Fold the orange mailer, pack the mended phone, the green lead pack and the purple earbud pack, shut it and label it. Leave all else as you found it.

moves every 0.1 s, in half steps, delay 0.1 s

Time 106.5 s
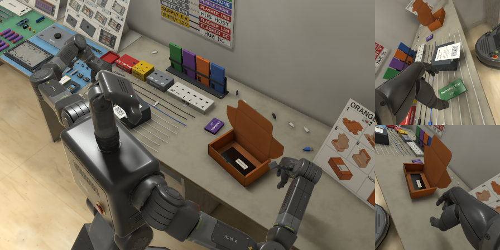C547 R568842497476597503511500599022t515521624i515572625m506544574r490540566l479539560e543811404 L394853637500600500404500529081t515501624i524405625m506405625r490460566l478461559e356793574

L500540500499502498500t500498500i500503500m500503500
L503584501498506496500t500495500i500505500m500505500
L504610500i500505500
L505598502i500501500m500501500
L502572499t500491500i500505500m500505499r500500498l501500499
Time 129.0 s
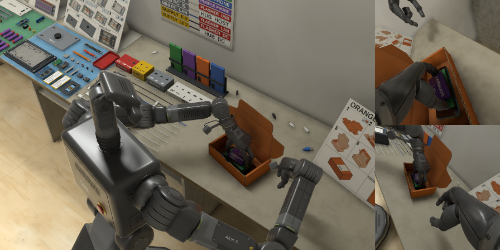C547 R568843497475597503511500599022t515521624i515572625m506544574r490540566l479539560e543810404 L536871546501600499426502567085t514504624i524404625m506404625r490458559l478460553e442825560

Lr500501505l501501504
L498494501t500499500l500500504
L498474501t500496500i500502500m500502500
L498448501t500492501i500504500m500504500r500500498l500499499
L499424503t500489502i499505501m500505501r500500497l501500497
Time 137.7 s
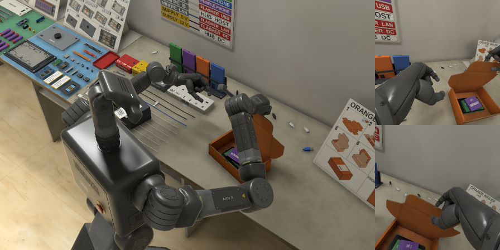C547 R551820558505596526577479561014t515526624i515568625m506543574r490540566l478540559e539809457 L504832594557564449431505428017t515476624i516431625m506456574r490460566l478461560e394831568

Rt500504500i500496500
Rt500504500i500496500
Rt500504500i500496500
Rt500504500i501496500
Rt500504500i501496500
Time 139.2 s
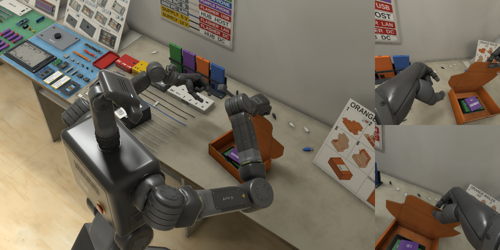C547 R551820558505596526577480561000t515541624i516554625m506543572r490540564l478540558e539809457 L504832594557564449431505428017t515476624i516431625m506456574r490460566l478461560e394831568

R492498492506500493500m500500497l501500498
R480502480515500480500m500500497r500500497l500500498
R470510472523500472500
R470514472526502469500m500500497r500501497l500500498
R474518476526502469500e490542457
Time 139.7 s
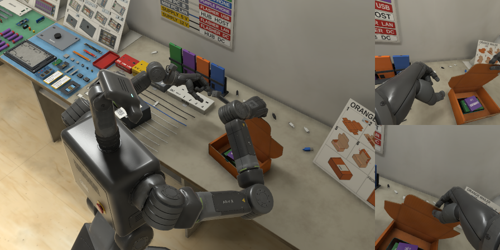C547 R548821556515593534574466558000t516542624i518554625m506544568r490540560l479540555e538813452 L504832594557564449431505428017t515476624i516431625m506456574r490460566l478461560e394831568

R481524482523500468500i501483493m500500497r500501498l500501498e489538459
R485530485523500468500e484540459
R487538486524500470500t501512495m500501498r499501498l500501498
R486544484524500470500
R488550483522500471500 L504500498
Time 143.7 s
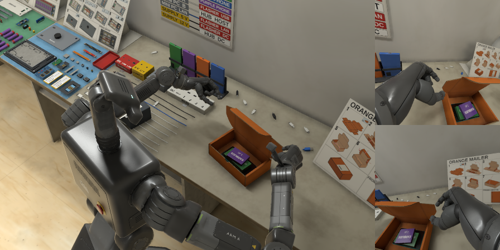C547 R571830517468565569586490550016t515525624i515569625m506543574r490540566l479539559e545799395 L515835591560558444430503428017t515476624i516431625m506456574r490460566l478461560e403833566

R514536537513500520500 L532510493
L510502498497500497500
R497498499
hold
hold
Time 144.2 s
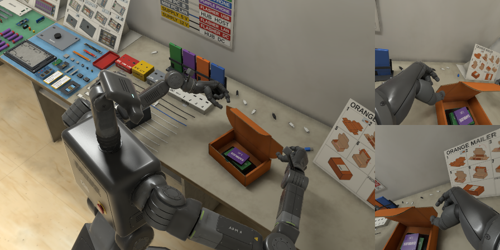C547 R575837523458553574587499550016t515525624i515569625m506543574r490540566l479539559e547801402 L523837589561553441430501428017t515476624i516431625m506456574r490460566l479461560e410835564

hold
hold
R496498502
R495498502 L496498502
hold
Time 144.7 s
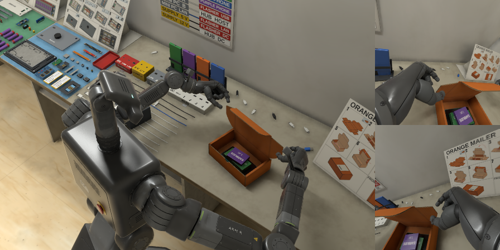C547 R575837523458553574587499550016t515525624i515569625m506543574r490540566l479539559e547801402 L523837589561553441430501428017t515476624i516431625m506456574r490460566l479461560e410835564

L497500503
hold
hold
R497498499
R501500502498496501500t500504500i500496500 L503502492t500496500i500503500
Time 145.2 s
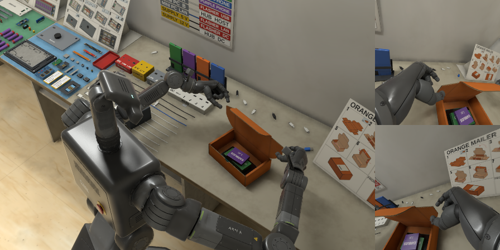C547 R574837523458553574587499550016t515525624i515569625m506543574r490540566l479539559e547801403 L523837590561553441430501428017t515476624i516431625m506456574r490460566l479461560e410834564

R508500509498488501500i500496499 L515514480
R514496516500480500500t500501500i500499500 L528524470500498500500t500499500i499500500
R514496518500476500500t500501500i500499500 L534528468t500499500i500501500
R506502519500480500500t501507499i501493499m500500498r500500498l500501499 L527522473t501491498i501509498m500500498r500500498l500500498
R488512527502488499500t500499500i500501500m500501500r500501500l500500501 L512512484t500499500i500501500m500499500r500500501l501500500
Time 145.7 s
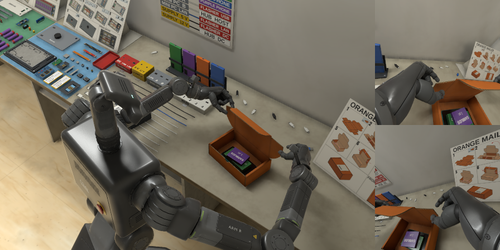C547 R577837526448553567579500561012t515528624i516566625m506543574r490540566l479539559e547805408 L529842584562553442431501428013t515473624i515433625m506457574r490460566l478461560e413836561

R471522534t500505499i500495499m500500499r500500499l500501500 Lt500493499i500507499m500500499r500500499l501500499
R466528537t499497501i499503501m500500501r500500501l500500501 Lt500489497i501511497m500500497r500500497l501500497
R473520529 Li502512497r500500497l501500497
R483512516e503498512 Lt499506502i499493502m500500502r500500502l500500501
Re503492503 Lt499512503i498488503m500500502r500500502l500500502
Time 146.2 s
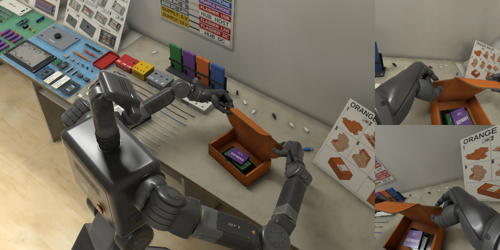C547 R571843534446553566577499564010t515529624i515565625m506543574r490540566l478539560e546810416 L529843583562553442431501428000t516461621i517446623m506456570r490460563l479461557e414837560

Lt499513503i498488503m500500502r500500502
R497498499m500500501 Lt500505501i499496501m500500502r500500501l500500501
Lt500501500
Lt500499500
L499498498t500499500m499500502
Rm499501501 Li500501499
hold
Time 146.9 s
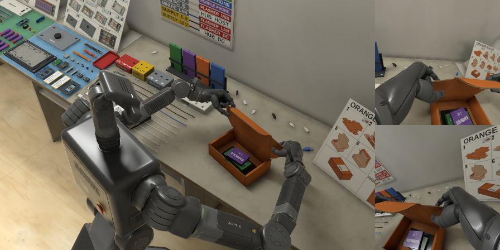C547 R571843534446553566577499564011t515528625i515565625m506543574r490540566l478539560e546809416 L529843583562553442431501428012t515472625i515434626m506457574r490460566l479461559e414837560

hold
Rm500500501
hold
Rt500502500i500499500 Lt500498500m500500501
Rt500506500i500495500 Lt500494500i500504501m501500500
hold
Rt500506500i500494500 Lt500494500i500505500
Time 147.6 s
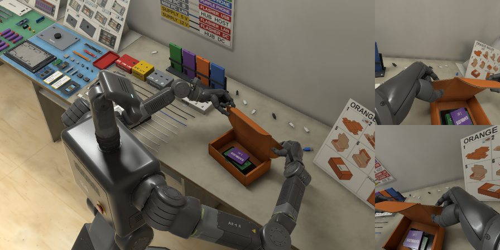C547 R571843534446553566577499564007t515531625i515563626m506544574r490540566l478539560e546809416 L529843583562553442431501428007t515469625i515436626m506457574r490460566l479461559e414837560

Rt500505500i500494500 Lt500495500i501508500
Rt500505500i501494500 Lt500495500
Rt500505500i501494500 Lt500495500i501507500
Rt500506500i501494500 Lt500495500i501506499
Rt500503499i500497499m500500499 Lt500496500
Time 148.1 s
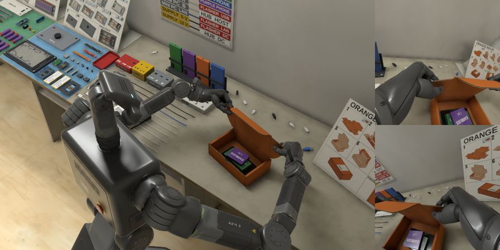C547 R571843534446553566577499564000t515538625i516555626m506544574r490540566l478539560e546809416 L529843583562553442431501428000t515462625i516445626m507457574r490460566l479461559e414837560

R498496501t501506497i501495497m500500497r500500498l501500498 L499496498t500496498i501507497m499500499r500500499l500500499
Ri501496498r500500497 Lt500495497i501508497m500500497r500500497l500500497
Rt501507498i501494499m500500497l501500497 Lt501496498i501506498
Rm500500497r500500497 Lm500500497r500500497
R497496497500506500500m500500497l500501498 L496496495500494500500m500500497r500499498l500499498
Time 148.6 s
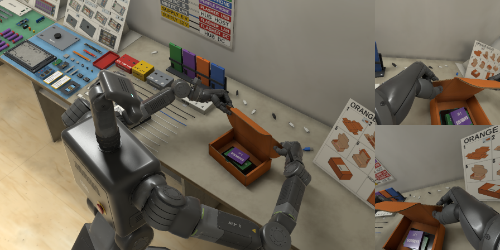C547 R571843534446553566577499564000t515539624i517554626m506544571r490540563l479539557e546809416 L530843583562553442431501428000t515461624i516447626m507457571r490460563l479461557e414837560

R493498494499514498500i501494498r500501498 L492496492500486500500
R490498491499520498500 L491498489500482500500r500499498
R487498490500520500500e513466479 L491500489500480500500
R485500491501520502500e504490483 L491500489500480500500
R484500494501518502500e486528484 L493500488500480500500
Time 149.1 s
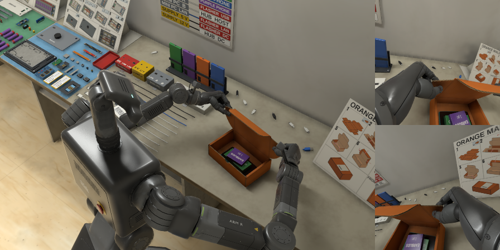C547 R570843533455553572585499553000t515539625i517553626m506544569r490541561l479540556e548803412 L528843582568553450441500419000t515461624i516447626m506457569r490459561l478460555e412840556

R485500496500520500500e473554483 L493498488500480500500
R487500495500522500500e464566487 L494498487500480500500
R482500495500524500500e455578492 L495500483500476500500t502495499i501506498m500500499
R478502494501532502500i501493498l500500499 L494500476500468500500i501507498m500499498l501500499
R473502494501540502500m500500499r500500499 L494502472499462498500r499499499e517532418
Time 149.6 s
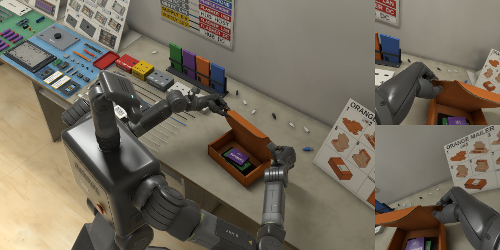C547 R567843531469553579593499537000t514541624i517554626m506544569r490541561l479540555e542814408 L527843580577553464457501410000t514460624i516446626m506457568r490459560l478460555e411846547

R471502498500544500500t503505499i501491497 L498500470499458498500e518524427
R470500502500544500500m500500498r500501498l500500499 L503500468500458500500e520516437
R466500508503544501500 L509500466500458500500e528512440
R466500513503542501500 L513502464500460500500e533508446
R466502517501544502500 L514504463499458498500t502499500r500500499e536504452
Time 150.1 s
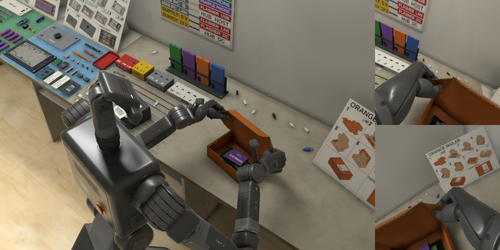C547 R564843530500552585600499500000t515543624i516557627m506544566r490542559l478540554e526834412 L526843575585553494493501400000t515457624i516443627m507456566r490458560l479460554e415852530

R468504521501542502500t501502499 L514508461499464498500t500499499m500500501e529502466
R467506523501542502500t500501500 L506514460503478497500i502513496l500499499e505502481
R467508519500536500500 L492524462505490496500t499498499i502511497e476504495
R459514511501524497500 L481536462504498494500e454506505
R455522502505512496500 L478546464504502494500e445506513
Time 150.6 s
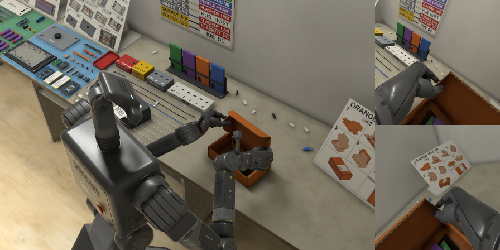C547 R558843533530551581594499466000t516542625i515559627m506544566r490542559l478540554e511845428 L525844569586549516516504401000t516458624i516441627m507456567r490458559l478459553e417853523

R455532492507504495500 L477552467506502493500i502514496e442504517
R459540487507498495500 L477556473506502493500e447500519
R463548486506496493500 L479560481504504494500e452498521
R468552486504496494500 L484556488502504495500e461496521
R475556487505498496500 L492536492e480498515
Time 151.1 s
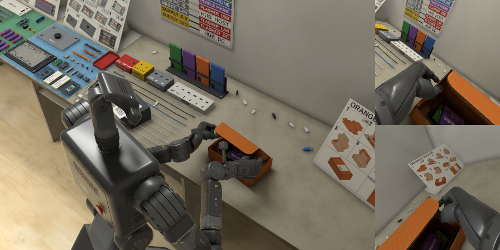C547 R550850528537544582592494462000t515541625i515562628m506544566r490542559l478540554e502849424 L519855563589541518516508402000t516460624i516439628m507456567r490458559l478459553e405853527

R482552488503498497500 L500520496
R489538494t498504498
Lt503494498i502514496
R496514502499498503500
hold
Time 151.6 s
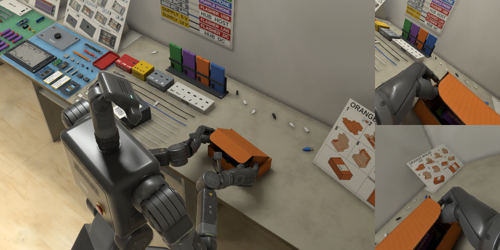C547 R547857526538540583592492462000t517541624i515560627m506544566r490542559l478540554e498851419 L518858563589541519517508402000t515461624i516439628m507456567r490458559l478459553e402853528

hold
R505504498497486503500i502487496
R513498494495474502500t499501500i501495499 L502498499
R507496486496478502500t500501500i500501500 L502498499
R491496480t501500500i500502500
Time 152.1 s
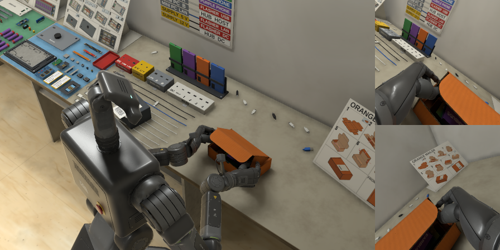C547 R549856525530541586595491471000t517540625i515560627m506544566r490542559l478540554e501849416 L518858563589541518517508402000t517460624i516440628m507456567r490458559l478459553e402853528

R472498471t501499500i500502500 L500502500
R462496464t500498499i500501499e487498460 L498502501t499496499i501511497
R464496457t500496499i500503499 Lt499497499r500500501l501501501
R475492454t498489499i499506498m500500502r500500502l500500502 Li501508498m500501501
R505488447t497482499i499510498m500501504r499500503l500500503 Li501507498
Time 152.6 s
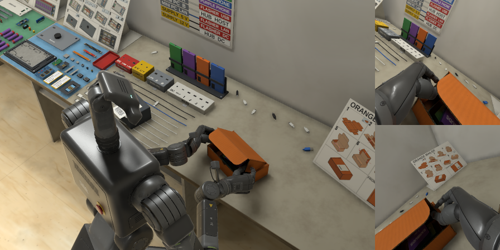C547 R541855517527542587596492473003t518536624i515564627m506544566r490542559l478540554e500848406 L518858563590541517516508402000t517461624i516444627m507456567r490458559l479459554e402853529

R531482447497498499500t497477499i500512499m500501504r499501504l500500503
R540480463487490499500t498484500i500512500m500501503r500500502e554460454
R538480483476480500500t500493500m500500502r500500502l500500502
R534480498469476498500t500499501i500503500m500499504
R532482499466474497500r500500502 Lt499494499
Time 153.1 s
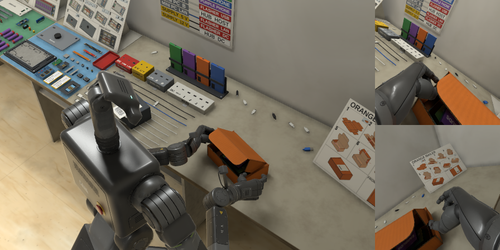C547 R548851508520551584598489483034t515513624i515579626m506545571r490542563l478540558e508841395 L518858563589541517516508402000t517461624i516444627m507457568r490458560l479460554e402853529

R527478501469474498500r500499501 Li501508498
R524472505470472500500t500501500r500499501l501499501 Lm500499499
R516464512472470501500r500499501 Lr500500499
R510458517476468504500 Ll500500499
R504456520476466506500r500499501
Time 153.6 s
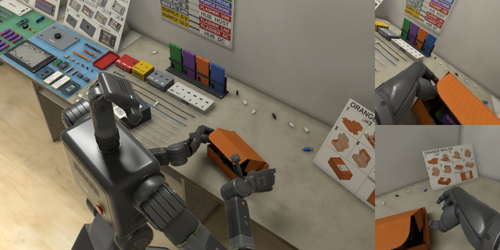C547 R553845508502571571599488510032t515514624i515579625m506544574r490541565l479539559e526827394 L518858563589541518516508402000t517461624i516444627m507456567r490458559l479460554e402853529

R503456521476466506500
R500458524476466504500
R494462531476466504500e547450538
R481470541475466502500e542464556
R470476550475468498500e535476574
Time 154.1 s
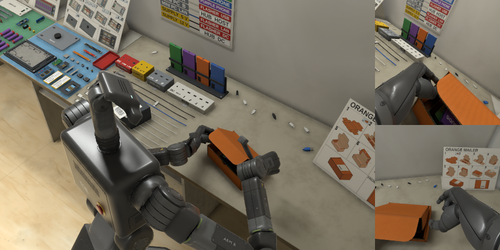C547 R552836513481583552592497539032t515515624i515579625m506544574r490540566l479539559e540814400 L518858563589541518516508402000t517461624i516444627m507456567r490458559l478460553e402853529

R461482556473470494500
R460480559473470494500
R460480559472470495500
R460484559472470497500
R450498570474474496500
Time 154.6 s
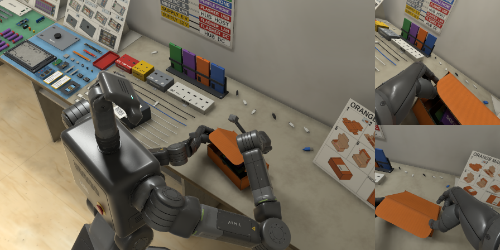C547 R543832526474593525579506562032t515515624i515579625m506544574r490540566l479539559e547809421 L518858563589541518516508402000t517461624i516444627m507456567r490458559l478460553e402853529

R441512580475478498500
R432520589476480500500
R434524588478482501500
R450526561484490503500e475490581
R474526531489496505500
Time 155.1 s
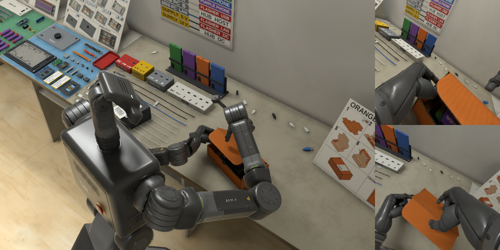C547 R528836545471596500566519573032t515515624i515579625m506544574r490540566l479539559e544805450 L518858563589541518516508402000t517461624i516444627m507456567r490458559l478460553e402853529

R491526508492500508500
R493524505492500508500
R495516504
hold
hold
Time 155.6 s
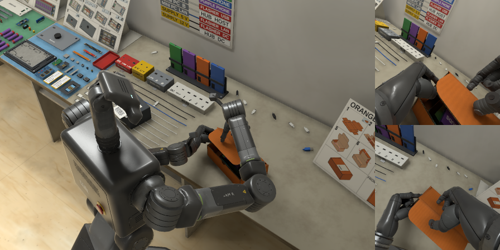C547 R525841548467594494564527571032t515515624i515579625m506544574r490540566l479539559e540806457 L518858563589541518516508402000t517461624i516445627m507456567r490458559l478460553e402853529

hold
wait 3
R501498497
R503498497
hold
hold
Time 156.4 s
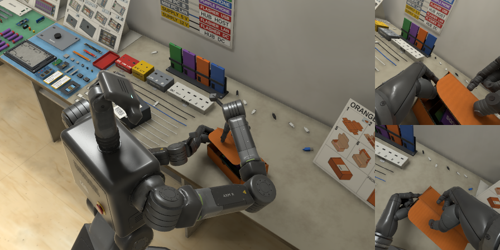C547 R526841548467594494564527571032t515515624i515579625m506544574r490540566l479539559e540806457 L518858563589541518516508402000t517461624i516445627m507456567r490458559l478460553e402853529

R500498500
hold
R496500500500504500500 L500500500500506500500t499497499i501504499
R489502500500512500500 L499498503501512502500t499500500i500499500
R483506501500518500500 L498496505501518502500t500501500
R479506503500522500500 L498494505501522502500t500501500i499498500
R483504501500516500500 L491490500500518500500t500501500
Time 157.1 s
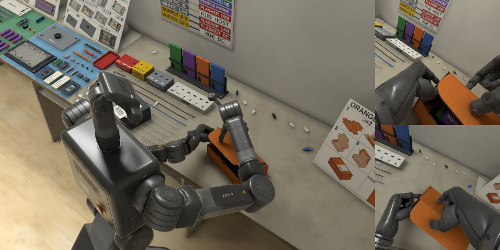C547 R524842548466594497570527566032t515514624i515579625m506544574r490540566l479539559e540807457 L518858563590542511508508401000t517464625i516444627m507456567r490458559l478460553e400852532

L478488486t500501499i500496500
R497500497502502499500 L464488472t499507499i499489498m500501503r500500502l500500502
Rt501501500 L451490463t498514499i498481498m500501505r500500503e451496489
Rt501502500 L445490465t498518499i499478495m500500505r500500504
R499500498 L447492475t499518500i500483498m500500502l500500502
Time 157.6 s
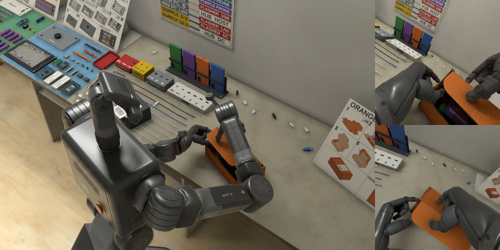C547 R522843548466594500574527562033t515513624i515579625m506544574r490540566l479539559e539808458 L510856558591542505502508400015t516473624i515431625m507457570r490459561l478460555e391851534

R498502501501500497500 L449490498t500517500i501487500m500500502r500500502
R498502501 L452482530t500517501i500488502m500500502r500500502l500500502
R498502501501500497500 L464480548503506507500t500512500i500490501e462468558
R498502501501500497500 L483482547508514518500t500506500m500500502r500500502l501500502e481460585
R496504502 L502484540512522527500r500501501
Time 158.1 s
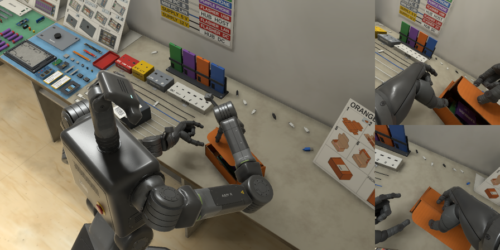C547 R522843548468595500574525562033t515514624i515579625m506544574r490540566l479539559e539808458 L499853562589545503499509400050t515498625i515409625m507456573r490459564l478460557e379846538

R497504499504500498500t501502500 L509486535514524531500r500501501
R497502499504500498500 L512486536513526529500r500501501l500501501
R497502499 L515488533511528526500
R496502500501500497500 L521490537508532523500
L527492536505538517500
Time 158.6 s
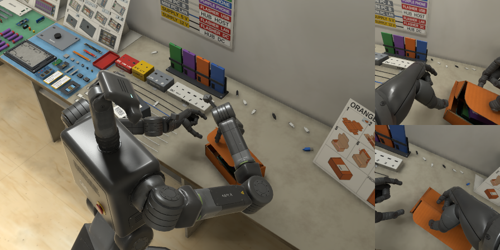C547 R521844549469595502575523562033t515514624i515579625m506544574r490540566l479539559e539809457 L501851571576565491474517405051t515498624i515408625m507456575r490460566l478461559e380834560

R497502499503500497500t502502500 L531494536502540514500
R497504499 L535494535499542513500
R497504499 L537494534499540512500
R497502499502500499500 L535494535499540512500
R497502499 L535496530500540511500
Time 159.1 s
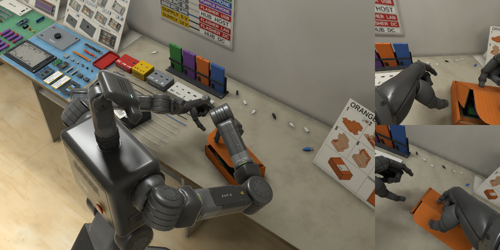C547 R521844549471596503575521562033t515514624i515579625m506544574r490540566l479539559e538809457 L509850579560573468442513419051t515498624i515408625m507456575r490460566l478461559e386818577

R497502499503500497500 L534496527500538511500
R497504499t502503500i501500500 L535502515500538509500e559430540
L537506504501538508500e564450526
R497502497502500499500 L541512493503540507500
R495502498 L541514484503542507500
